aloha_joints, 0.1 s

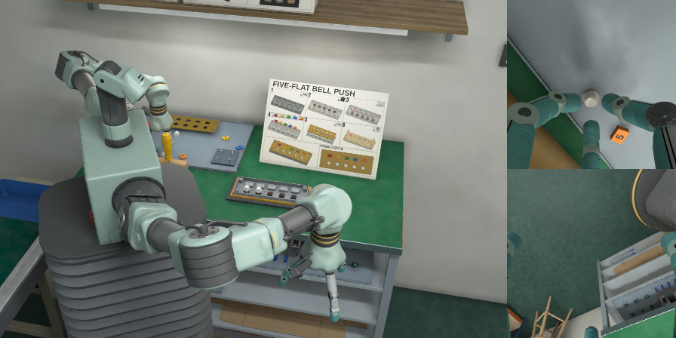R joints -17 118 19 109 -94 98 86, 383 -437 277, 0 0 -100, 0 100 0, 142, tips 0 -82 147, 71 41 147, -71 41 147. L joints 78 112 -102 123 -122 80 50, 189 541 47, 0 0 -100, 49 87 0, 25, tips 0 20 146, 18 -10 146, -18 -11 147. Torso joints 352. Base. Camera -16 -1226 1254, 24 76 -60, 96 -30 0
[1.362, 1.960, -1.787, 2.150, -2.132, 1.396, 0.872, 0.18, 0.000, 0.020, 0.146, 0.018, -0.010, 0.146, -0.018, -0.011, 0.147, -0.298, 2.063, 0.335, 1.899, -1.645, 1.709, 1.501, 1.00, 0.000, -0.082, 0.147, 0.071, 0.041, 0.147, -0.071, 0.041, 0.147, 0.352, 0.000, 0.000, 0.000]

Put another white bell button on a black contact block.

[1.361, 1.958, -1.796, 2.149, -2.136, 1.385, 0.880, 0.18, 0.000, 0.020, 0.146, 0.018, -0.010, 0.146, -0.018, -0.010, 0.146, -0.296, 2.062, 0.334, 1.900, -1.645, 1.710, 1.501, 1.00, 0.000, -0.082, 0.147, 0.071, 0.041, 0.147, -0.071, 0.041, 0.147, 0.352, 0.000, 0.000, 0.000]
